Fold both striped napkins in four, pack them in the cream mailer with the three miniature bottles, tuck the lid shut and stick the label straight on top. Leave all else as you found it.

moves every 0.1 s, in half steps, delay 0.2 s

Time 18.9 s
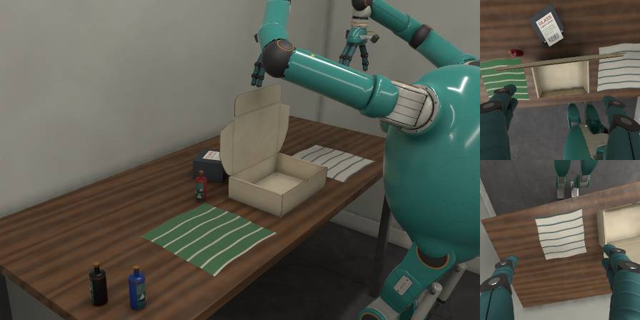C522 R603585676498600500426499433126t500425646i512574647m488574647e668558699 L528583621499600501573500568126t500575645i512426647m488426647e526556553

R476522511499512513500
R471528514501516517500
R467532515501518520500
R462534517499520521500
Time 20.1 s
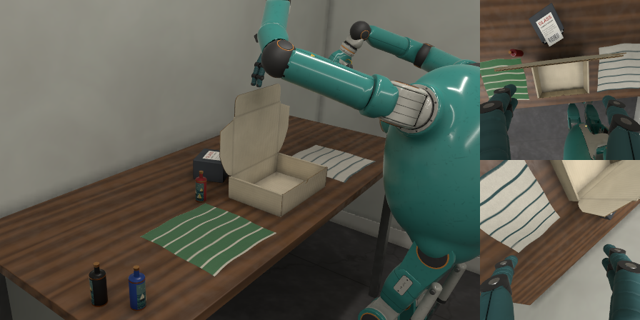C522 R577605689446584507419450471126t500425646i512574647m488574647e677578704 L528583621499600501573500568126t500575645i512426647m488426647e526556553

R455496519498512550500e533536503
R455474516505506554500e530530500
R455450513512498558500e527524500
R459426506519490559500e521516501
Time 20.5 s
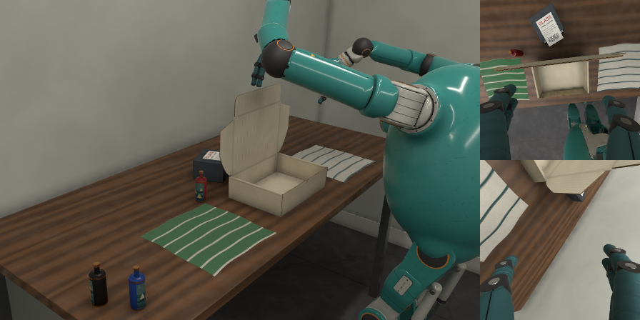C522 R566604694420558512441423478126t500425646i512574647m488574647e684587705 L528583621499600501573500568126t500575645i512426647m488426647e526556553

R464412494525484558500e516510501
R472398477531476558500e510504501
R486402460538470554500e508504500
R498416443540466548500e508504500
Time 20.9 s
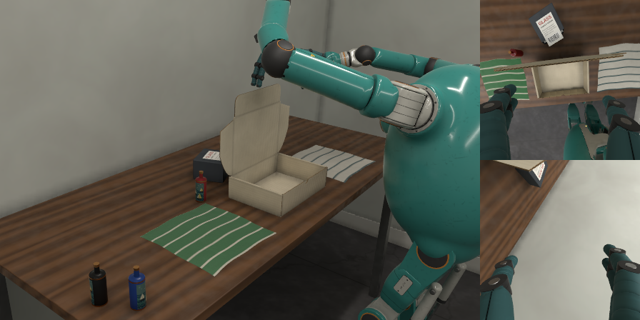C522 R558583692402516508482411458126t500425646i512574647m488574647e687588705 L528583621499600501573500568126t500575645i512426647m488426647e526556553

R510428427543460545500e507502498
R522454417545456536500e507504501
R533478408548454528500e507504501
R539504405549452521500e506502500
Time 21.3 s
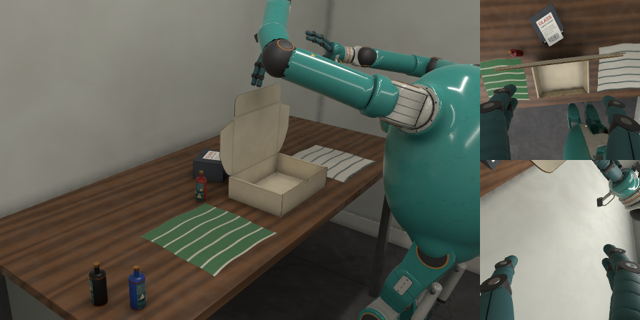C522 R560568676403486478526431433126t500425646i512574647m488574647e689588705 L528583621499600501573500568126t500575645i512426647m488426647e526556553

R546526409553452513500e506500500
R552554417554452504500e506502500
R554578433555454496500e506500500
R556590451556458489500e506496500
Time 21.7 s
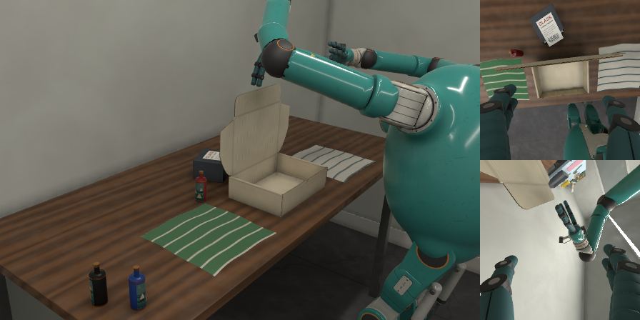C522 R571574655420493441557463427126t500425646i512574647m488574647e690589705 L528583621499600501573500568126t500575645i512426647m488426647e526556553

R558606469556462484500e506498500
R559612489557466479500e504498501
R560612509557472474500e504496501
R559610527556476472500e503498500
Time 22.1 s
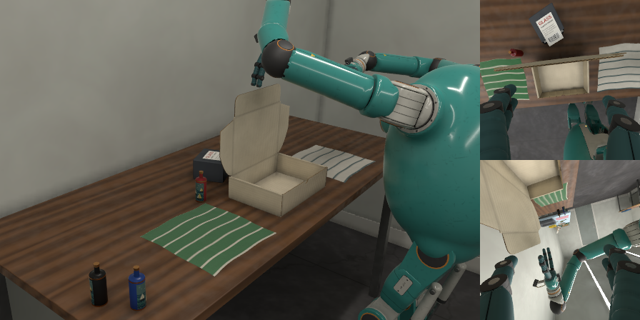C522 R584597647441530425575486435126t500425646i512574647m488574647e692589705 L528583621499600501573500568126t500575645i512426647m488426647e526556553

R557600542554480471500e503496500
R556594554553486470500e501496499
R555584564550490470500e501496501
R552568570547494470500e501496501
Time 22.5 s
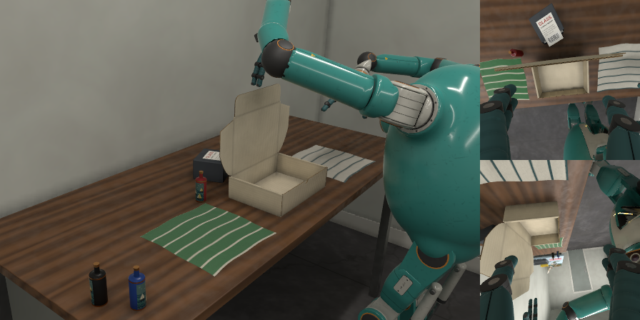C522 R597621657462569439582494443126t500425646i512574647m488574647e693589705 L528583621499600501573500568126t500575645i512426647m488426647e526556553

R550556570544498470500e500498500
R547542570541500473500e500496500
R544536568539502476500e500498500
R539528564534504477500
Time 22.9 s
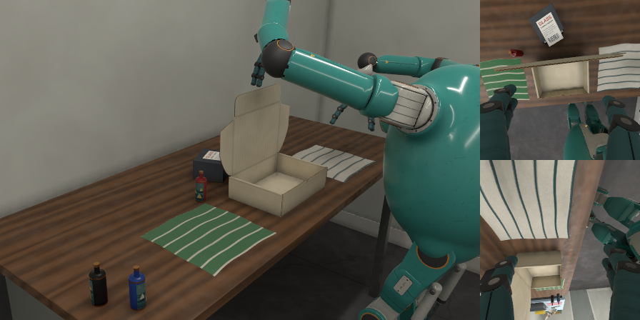C522 R609635673481592465582495443126t500425646i512574647m488574647e694588705 L528583621499600501573500568126t500575645i512426647m488426647e526556553

R533516558529504480500e500498500
R530512550526504483500e499504499
R526510540521504486500e500502500
R520504532518504489500e500498500
